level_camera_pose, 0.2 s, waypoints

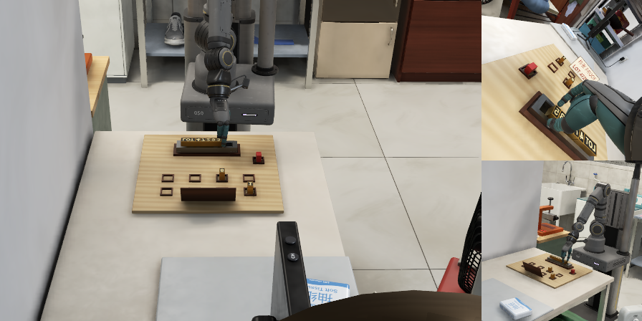R -24 949 1561, 0 100 0, 3 0 -100, 18, tips 13 18 105, 13 59 106, 6 37 54. Camera 1000, 1 55 84, 100 -3 0
R494737640500600500503500400018t500500500i500500500m500500500

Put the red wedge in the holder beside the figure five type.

R498732638500600500503500400028t500495500i500508500m500500505
